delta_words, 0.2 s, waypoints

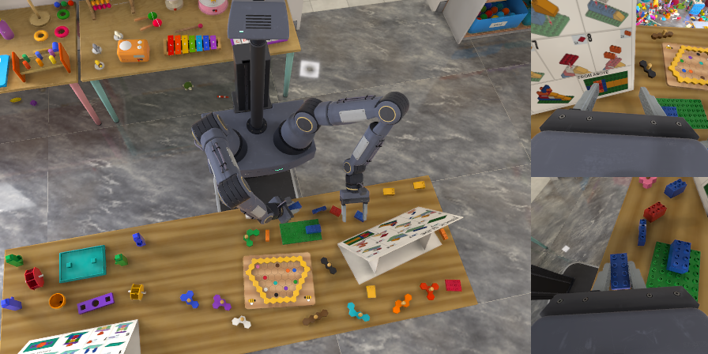R 169 1775 648, 63 68 37, 51 0 -86, 30. L 408 1672 565, 7 65 -76, -100 0 -10, 74. Base. Camera 2579, 2 91 41, 100 -2 0

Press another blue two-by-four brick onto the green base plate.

R right 12 up 40 near 53 cw 13 close 30 L right 1 away 1 tipaway 1 B500501500
